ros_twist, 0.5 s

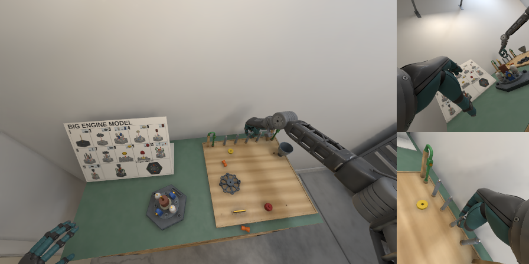R 687 -342 84, 0 0 -100, 87 50 0, 2, tips 15 34 124, 17 56 125, 6 44 71, -10 40 62. L 299 376 150, 64 -42 -64, -55 34 -76, 96, tips 15 12 123, 21 -106 124, 4 -106 125, -13 -107 122. Base. Camera 235 -9 720, 62 -8 -78, -12 -99 0

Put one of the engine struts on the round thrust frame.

right_twist: {linear: {x: -0.054, y: 0.102, z: 0.086}, angular: {x: 0.00, y: 0.00, z: 0.11}}
right_gripper: {position: 0.000}
right_thumb: {thumb_x: 0.000, thumb_y: 0.000, thumb_z: 0.000}
right_index: {index_x: 0.000, index_y: -0.002, index_z: -0.002}
right_middle: {middle_x: 0.000, middle_y: 0.000, middle_z: -0.010}
right_ring: {ring_x: 0.000, ring_y: 0.002, ring_z: -0.009}
left_twist: {linear: {x: 0.000, y: 0.000, z: 0.000}, angular: {x: 0.00, y: 0.00, z: 0.00}}
left_gripper: {position: 0.096}
left_thumb: {thumb_x: 0.000, thumb_y: 0.000, thumb_z: 0.000}
left_index: {index_x: 0.000, index_y: 0.000, index_z: 0.000}
left_middle: {middle_x: 0.000, middle_y: 0.000, middle_z: 0.000}
left_ring: {ring_x: 0.000, ring_y: 0.000, ring_z: 0.000}
cmd_vel: {linear: {x: 0.000, y: 0.000}, angular: {z: 0.000}}
